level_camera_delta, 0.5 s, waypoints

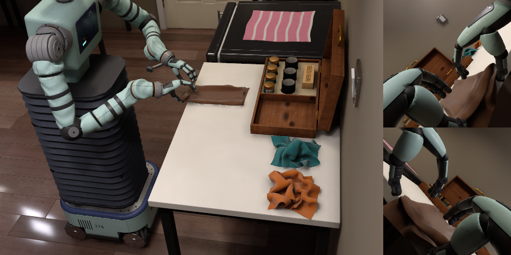R -123 1064 1536, 60 79 13, 77 -62 17, 52, tips 13 7 105, 18 72 105, 4 72 105. L -117 1051 1614, 45 82 -36, -64 58 51, 47, tips 13 -10 105, 18 -69 105, 3 -70 105. Base. Camera 1087, -6 62 78, 100 10 0

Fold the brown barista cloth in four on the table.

R500501500500500500499t500500500m500500500 L515483489512507515482t500491500i500509500m500508500 B500500500
